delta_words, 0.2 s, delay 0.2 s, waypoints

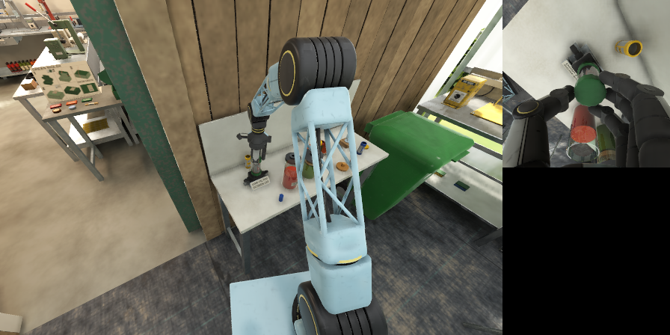R 32 698 748, 1 100 0, 16 0 99, 45, tips 0 -29 175, 30 29 178, 0 39 179, -30 15 175. Camera 876, 0 72 70, 100 0 0

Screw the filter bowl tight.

R left 9 near 1 cw 24 close 14t500524491i500485496m500477495r500500500
